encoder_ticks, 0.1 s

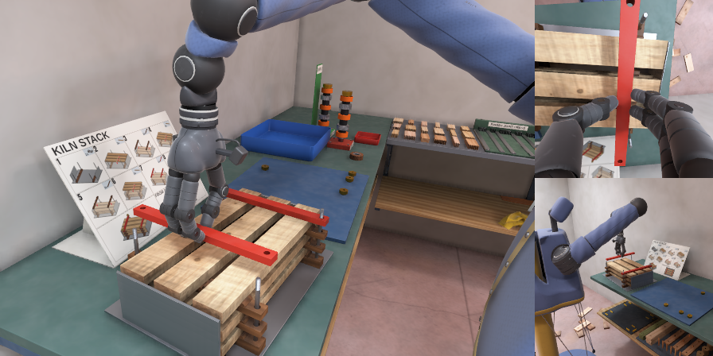R joints 119 -1 -102 100 -70 26 94, 612 249 1047, -1 4 -100, -16 99 4, 18, tips 0 -21 176, 15 20 178, -15 20 178. Torso joints 623. Base. Camera 193 617 1372, 55 -74 -39, -79 -61 5
3405,2037,889,3188,1250,2346,3121,18,0,-21,176,15,20,178,-15,20,178,623,0,0,2048

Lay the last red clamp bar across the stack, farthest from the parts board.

3402,2026,891,3179,1250,2344,3124,3,0,1,166,15,2,171,-15,3,171,623,0,0,2048
